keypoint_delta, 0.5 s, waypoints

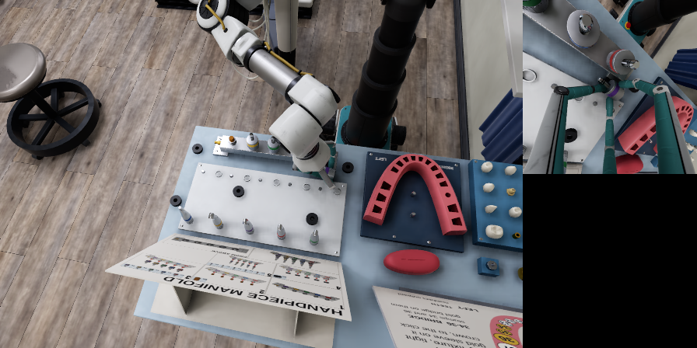R 103 856 424, 29 95 15, 95 -28 -12, 26, tips 0 -14 198, 23 12 199, -17 9 198. Base. Camera 868, -7 89 45, 100 8 0

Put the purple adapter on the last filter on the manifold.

R475434507527494496496501489t500508497i484491495m513495496 B500500500
